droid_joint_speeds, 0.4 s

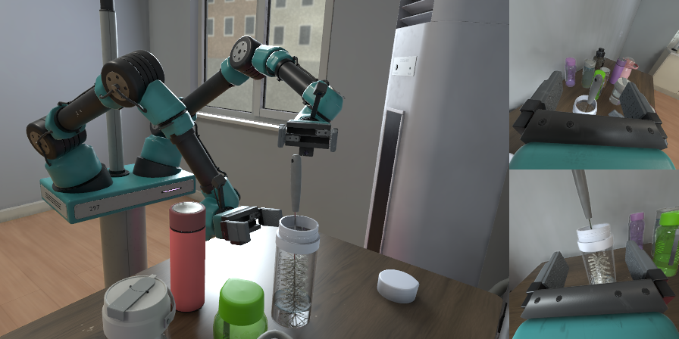R joints -15 64 96 8 -85 -23, 790 -66 177, 96 2 27, 2 -100 0, 94. L joints -6 51 66 94 46 -124, 831 11 358, 58 -82 2, -82 -58 0, 94. Camera 1257 -579 493, -67 69 -27, 71 70 5

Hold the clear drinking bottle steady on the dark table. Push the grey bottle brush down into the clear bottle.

done
